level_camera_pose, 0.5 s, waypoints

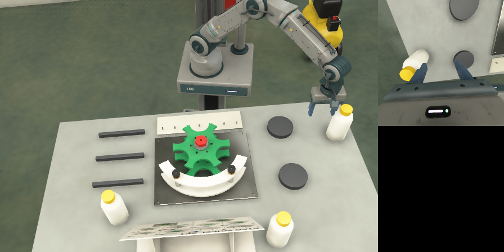R 433 1070 870, 0 100 1, -100 0 1, 72. Base. Camera 1259, -5 79 61, 100 7 0
R608767468500600501400500501072 B500500500

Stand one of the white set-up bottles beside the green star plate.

R636768476500600500402500481086
